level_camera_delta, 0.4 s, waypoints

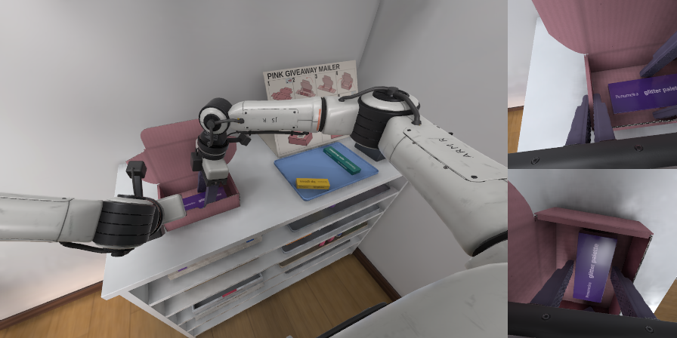R -142 428 348, -26 96 -5, 40 6 -91, 66. L -240 420 296, -26 76 60, 92 0 40, 6. Base. Head -22 42. Camera 449, 0 67 74, 100 0 0

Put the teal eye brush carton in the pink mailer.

R518428501500505500492 L500503500499500499496 B500500500
